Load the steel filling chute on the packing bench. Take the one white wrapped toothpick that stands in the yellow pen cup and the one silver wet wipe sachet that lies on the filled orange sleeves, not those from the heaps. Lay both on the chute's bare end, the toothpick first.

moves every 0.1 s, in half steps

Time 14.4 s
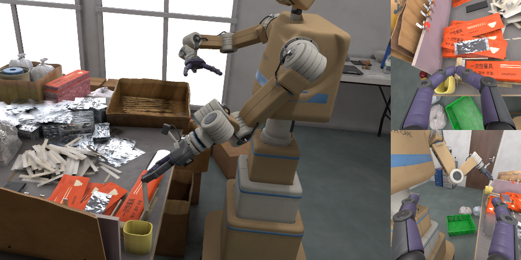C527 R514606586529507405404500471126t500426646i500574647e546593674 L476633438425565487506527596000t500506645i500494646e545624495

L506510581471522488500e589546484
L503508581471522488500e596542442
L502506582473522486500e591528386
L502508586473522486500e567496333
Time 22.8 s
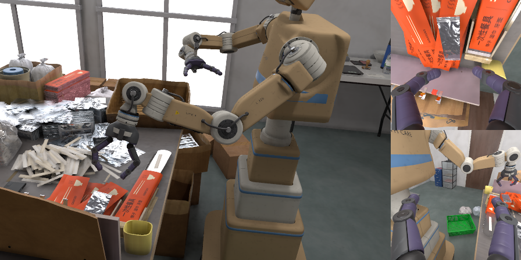C527 R513606585529507405404500471126t500426646i500574647e547594674 L449639447476590464597523493055t500537640i500466637e529606467

L484494467499498494500
L488494474498498497500
L495494484
L500496496
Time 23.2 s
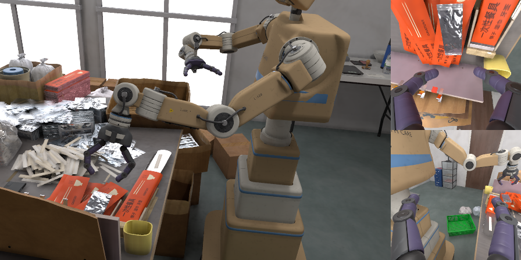C527 R513606585529507405404500471126t500426646i500574647e547594674 L446639443479591463598521494059t500538637i500463638e525601466

L503498501500500500500
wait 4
L504496502
L505496504
hold
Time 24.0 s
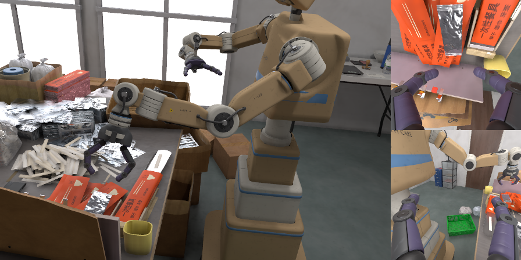C527 R513606585529507405404500471126t500426646i500574647e547593674 L446639443479591463598520494059t500538637i500463638e525601466

hold
hold
R503502501 L503500501
R503514501e494522490 L503514501e497512502
R502530499e493546485 L504532500e496530500
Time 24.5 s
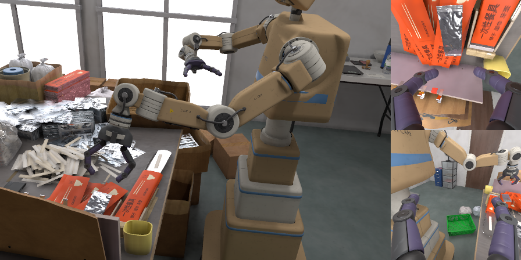C527 R513608586529507405404500471126t500426646i500574647e546595674 L446640443479591463598521494059t500538637i500463638e526602466

R503546498e493558485 L504546500e496542500
R503552501e493554488 L502550499e497544502
R504548500e494552490 L503548501e497544502
R503540501e493548493 L503540501e495542503
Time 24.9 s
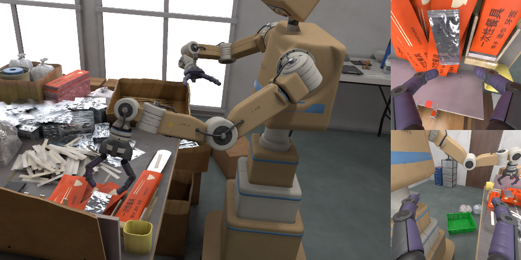C527 R513619585529507405404500471126t500426646i500574647e546607672 L446651443479591464598520494059t500538637i500463638e526612466

R504538500e492548491 L503538501e494540501
R504534500e494548490 L503534501e494538501
R502520499e493542493 L503518501e493532500
Re494522494 L503502501
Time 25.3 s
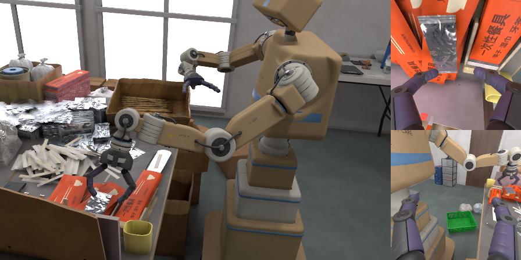C527 R513626585529507405404500471126t500426646i500574647e546618671 L446659443479591463598520494059t500538637i500463638e525621466

R503496501
hold
hold
hold
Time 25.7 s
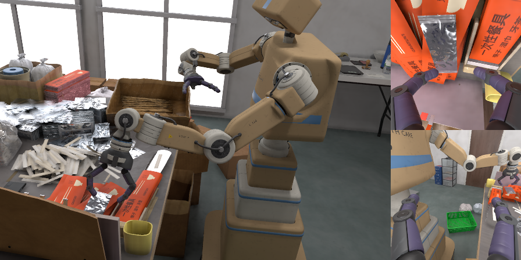C527 R513626586529507405404500471126t500426646i500574647e546619671 L446658443479591463598520494059t500538637i500463638e525622465

L493506500
L484512501
L479516501
L481514503498500501500
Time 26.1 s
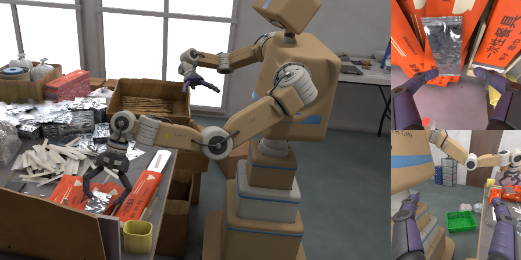C527 R513626586529507405404500471126t500426646i500574647e546619670 L443661443479591463598520495059t500538637i500463638e523619467

R504498500 L482512502
L484514501498502501500
L488514500
L496516500
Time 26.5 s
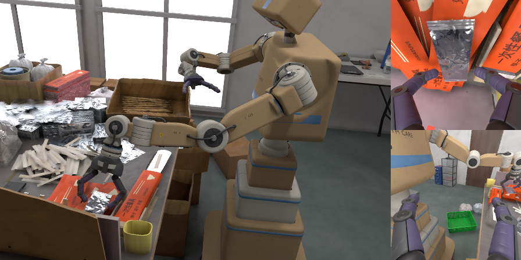C527 R513626586529507405404500471126t500426646i500574647e546619671 L439665443479590462598520494059t500538637i500463638e520615468

L501514502
L501510502t500498498i500502498
L500510500t500497500i500504500
L499510498t500499499i500503496
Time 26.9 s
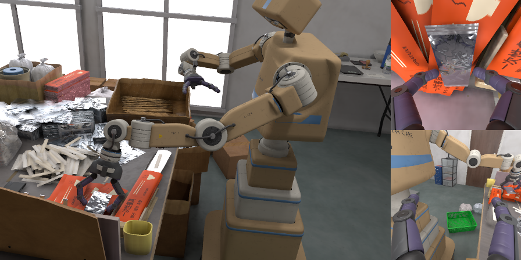C527 R514626586529507405404500471126t500426646i500574647e546619671 L438668443479590463598520494055t500537636i500465636e519614469

L503508498t500497497i500499500
L505508497t500498500i500503500
Lt500496499i500506499
Lt500497500
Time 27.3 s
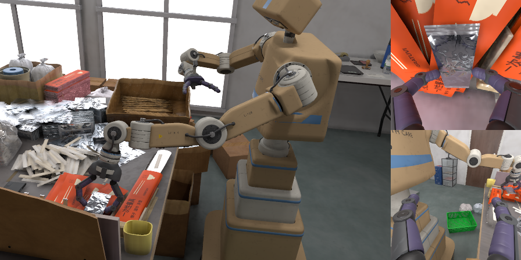C527 R514626586529507405404500471126t500426646i500574647e546619670 L438669443478590463597521493051t500535636i500467634e519613470

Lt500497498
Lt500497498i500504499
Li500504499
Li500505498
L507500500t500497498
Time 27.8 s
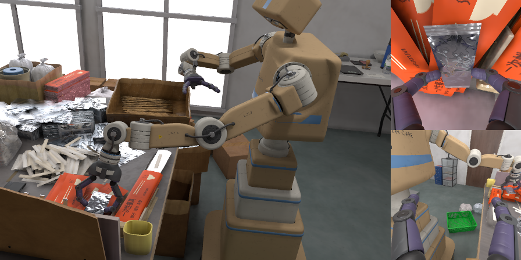C527 R514626586529507405404500471126t500426646i500574647e546619670 L438669443478590463598521493049t500533634i500468632e519613470

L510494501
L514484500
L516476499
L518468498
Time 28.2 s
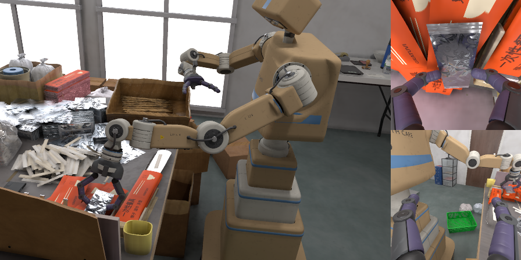C527 R513626585529507405404500471126t500426646i500574647e546619671 L440666443478590463598521493048t500533633i500468632e521616468

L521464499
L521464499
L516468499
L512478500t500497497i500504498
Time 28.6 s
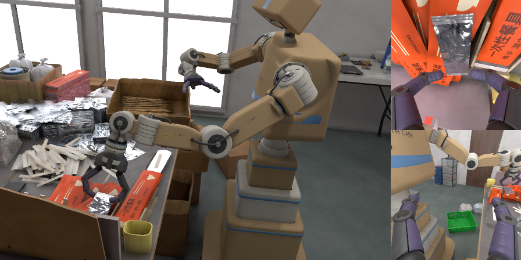C527 R514626586529507405404500471126t500426646i500574647e546619671 L443660442478590463598521493041t500530632i500473631e523618466

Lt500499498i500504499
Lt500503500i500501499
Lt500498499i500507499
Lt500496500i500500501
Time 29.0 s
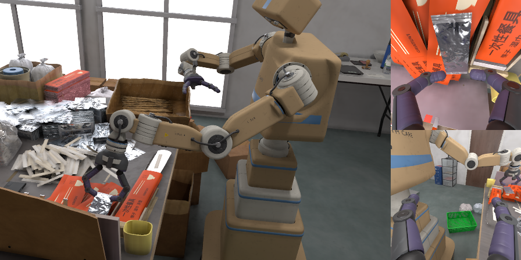C527 R513626585529507405404500471126t500426646i500574647e546619671 L443659442479590463598520493035t500529630i500478630e523618466

Lt500495499i500502500
Lt500497501i500499501
Lt500499500i500501500
L503500501t500502501i500499501
L501504502501500502500t500506504i500493504
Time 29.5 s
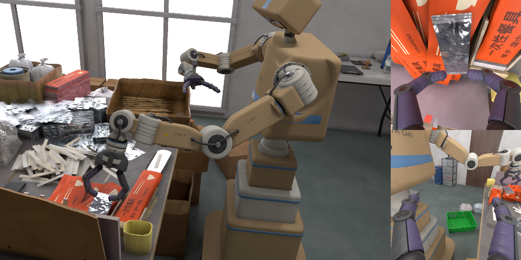C527 R513626585529507405404500471126t500426646i500574647e546619671 L443660442479590463598520493032t500526630i500478631e523618466

L500508500499498503500t500510506i500487507
L498512501499498503500t500510506i500487506
L498512501500498504500t500506503
L498512501
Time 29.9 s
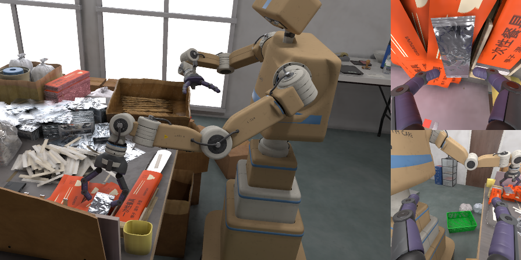C527 R513626586529507405404500471126t500426646i500574647e546619671 L442662443477590462597522495056t500537637i500464638e523619466

L498510501502498503500
L499506503501498502500
L501502502
hold
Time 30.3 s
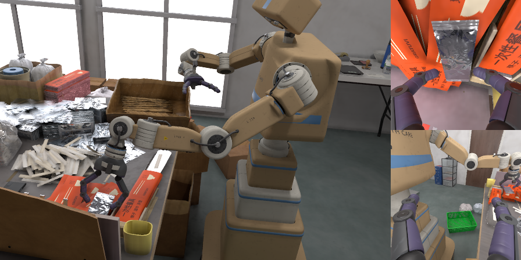C527 R513626586529507405404500471126t500426646i500574647e546619671 L441665443477590463597523496058t500537637i500463638e523619467

hold
L502504499498500501500
L499510498
L499510498
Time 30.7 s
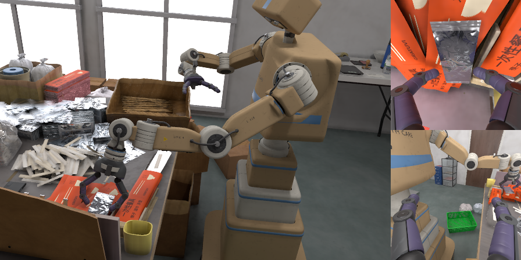C527 R514626586529507405404500471126t500426646i500574647e546619671 L441666443477589462597524496058t500538637i500463638e523619467

L500506500
L501504502
L498500501
L496496500
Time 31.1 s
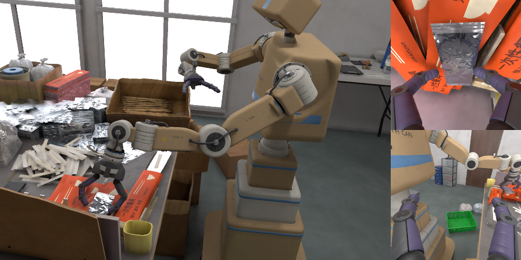C527 R513626585529507405404500471126t500426646i500574647e546619671 L440667442477589462597524496058t500538637i500463638e522618468

L494494501
L494494501
L494494501
L494494501499500503500
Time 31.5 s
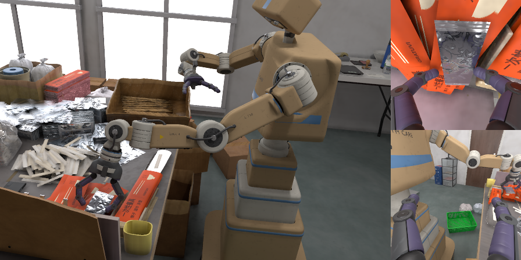C527 R513626586529507405404500471126t500426646i500574647e546619671 L437667443476589462597524496058t500538637i500463638e520615469

L497494502
hold
hold
hold
L507496500501504497500
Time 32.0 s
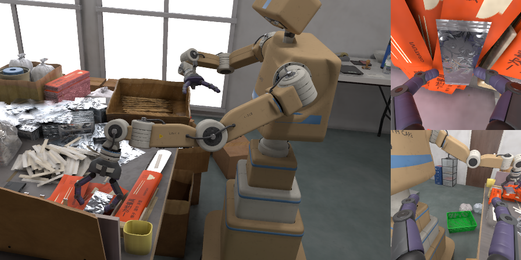C527 R514626586529507405404500471126t500426646i500574647e546619671 L437667443476589462597525496058t500538637i500463638e520615469

L511498503500510496500t500501501
L511500503498512497500
L511502503498508497500t500498498i500501498
L506504501501504497500t500497499i500503500
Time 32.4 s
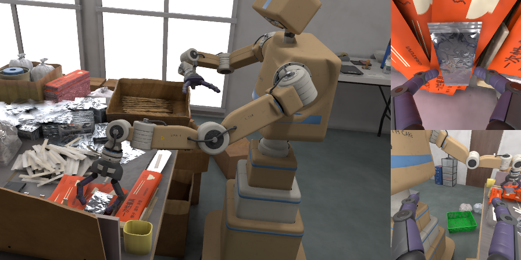C527 R514626585529507405404500471126t500426646i500574647e546619671 L438667443476589462597522489058t500538637i500463637e521616468

L502508499t500498498i500503495
L502508499t500498497i500501500
L502506499t500498500i500503500
Lt500497500i500505500
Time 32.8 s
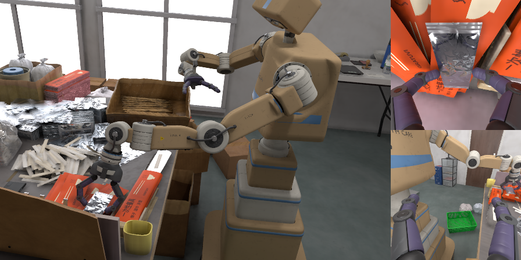C527 R514626586529507405404500471126t500426646i500574647e546619671 L438669443476590463597522489052t500535635i500466634e520615468

L504502500499500498500t500496500i500505499
Lt500496498
Li500504499
Lt500497498i500504499
hold
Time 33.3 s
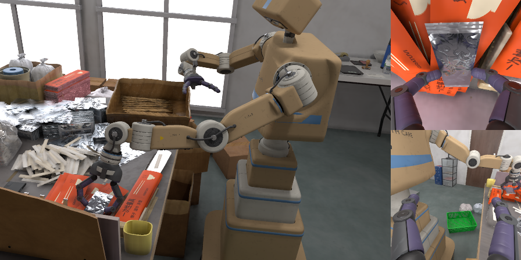C527 R514626586529507405404500471126t500426646i500574647e546619670 L438669443476590463597521489048t500534634i500469633e520615469

Li500504498
hold
L506498501
L506494501t500496498
L506490501
L506488499
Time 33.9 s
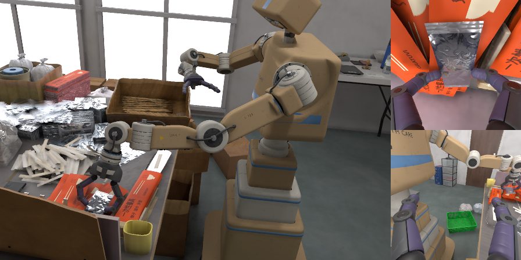C527 R513626586529507405404500471126t500426646i500574647e546619671 L438669443476590463597521489048t500533633i500468632e520615468

L507486500
hold
hold
hold
L503494501
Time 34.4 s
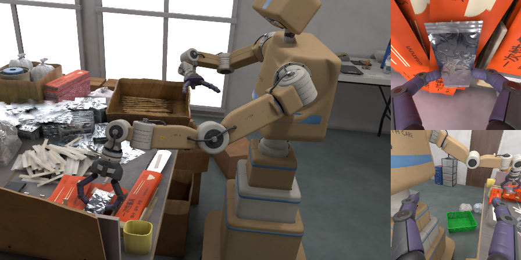C527 R513626586529507405404500471126t500426646i500574647e546619671 L438667443476590463597521489048t500533633i500468632e521616468

hold
R503492501 L503492501
R503480501e496482493 L504480500t500498499i500505498e498478504
R504464500e495466492 L504462500e498458504
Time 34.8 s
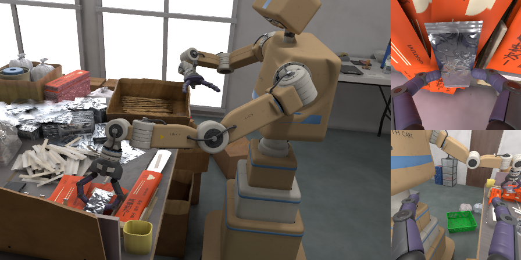C527 R513624586529507405404500471126t500426646i500574647e546618670 L438666443477590463597521489048t500533633i500468632e521615468

R504448500e494456490 L504446502e498446504
R504444500e494456490 L504444502e496446505
R503450498e495456492 L503450501e496450505
R503458498e494456494 L504456500e498452504
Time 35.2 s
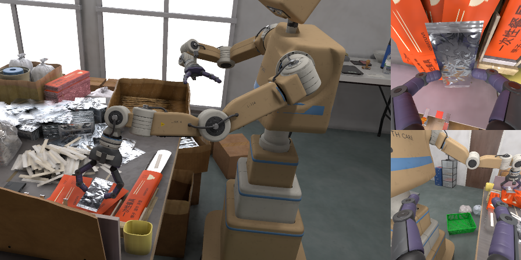C527 R513614586529507405404500471126t500426646i500574647e546609669 L438655443476590463597521489048t500534633i500469632e520605468

R503462501e496458493 L506462501e498454504
R503462501e495460492 L506462501e496452505
R504468500e495458492 L503468501e497450507
Re496470493 L504482500e495464508
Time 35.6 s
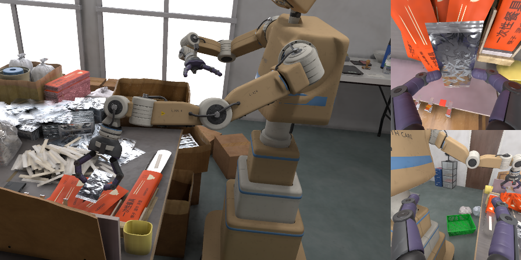C527 R513607586529507405404500471126t500426646i500574647e546601668 L438648443476590463597521489048t500534633i500469632e521596469

L506494501
hold
hold
hold
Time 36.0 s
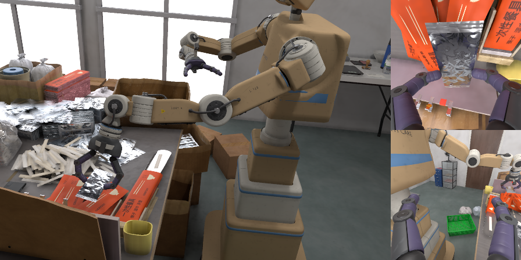C527 R514607585529507405404500471126t500426646i500574647e546600668 L438648443477590463597521489048t500534633i500469632e521594469

L512498516
R503496501 L522502536499502503500
L532506555500502504500
L537510566502502503500
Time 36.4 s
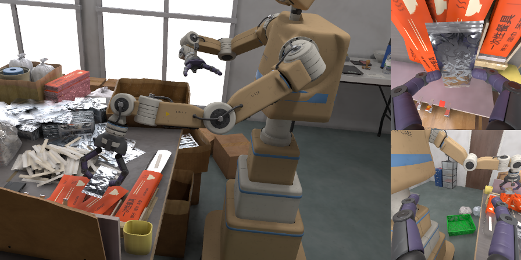C527 R513606586529507405404500471126t500426646i500574647e546600668 L442649450474589463597522488048t500534633i500469632e525602469

L542514582502502503500
L547516593
L549516597501502502500
L549516597501504502500
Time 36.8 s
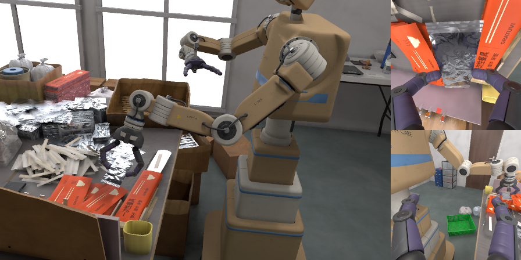C527 R513606586529507405404500471126t500426646i500574647e545600668 L450652468472589464596525486048t500534633i500469632e533612473

L552518597500504500500
L551520596501502497500
L548520595500502496500
L549522597500502493500
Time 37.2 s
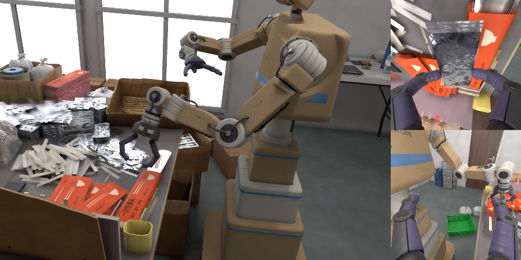C527 R513606586529507405404500471126t500426646i500574647e545600668 L461657489471589464596524484048t500534633i500469632e537617478

L550522594500502493500
L550522594499502491500
L546520589498502489500
L541520580501502490500
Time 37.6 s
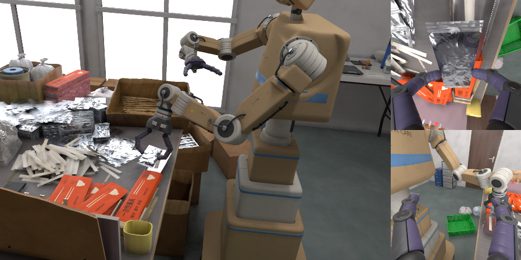C527 R513606586529507405404500471126t500426646i500574647e545600668 L471662509476590464597518482048t500534633i500469632e537618487

L532520562501502490500t500497499i500505497
L524522546499502491500
L514522529500500493500
L506522517500500493500
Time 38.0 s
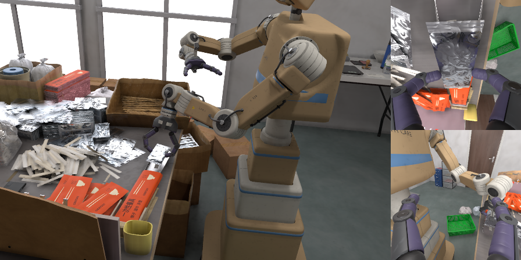C527 R513606586529507405404500471126t500426646i500574647e545600668 L476667520482591463598512481048t500534633i500469631e537618495

L504520510
L504516507500500496500
L505514504500500496500
L502508503
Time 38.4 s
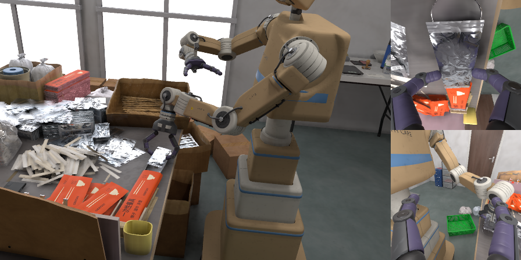C527 R513606586529507405404500471126t500426646i500574647e545600668 L476672522485592462598508482048t500534633i500469631e536617499

L502504499
hold
hold
hold
hold
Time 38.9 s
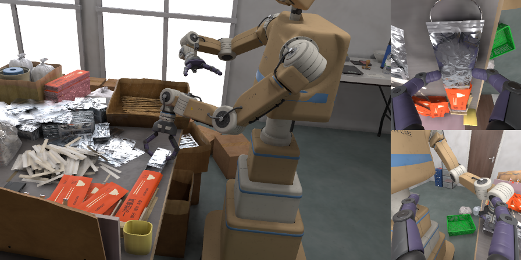C527 R513606586529507405404500471126t500426646i500574647e545600668 L476672522486592463598508481048t500534633i500469631e536617499

hold
L500496496
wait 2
L503498498
hold
Li500504499
L503496498t500499500i500501500
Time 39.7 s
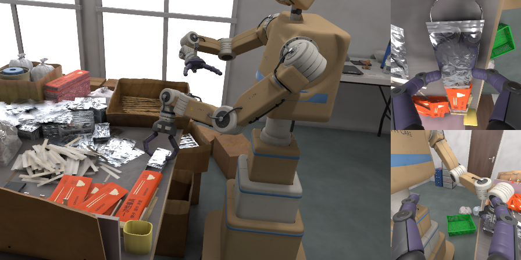C527 R513606586529507405404500471126t500426646i500574647e545600668 L476672521486592463598508481048t500534633i500469631e536617499

L504494500t500501501i500499500
L504492500t500504505i500497503
L503490501t500503504i500498502
L503484501t500504506i500492510
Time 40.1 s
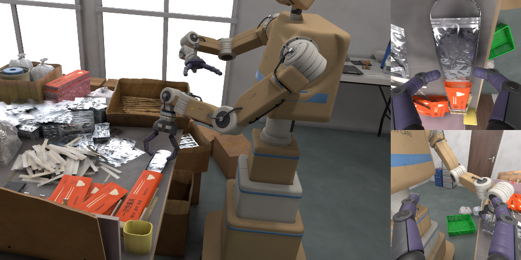C527 R513606586529507405404500471126t500426646i500574647e545600668 L476671522486592463598508481054t500537637i500467633e536617499

L503480501t500503503i500494508
L503478498500500504500t500509508i500491510
L502478496502500511500t500508506i500491507
L505474492503500517500
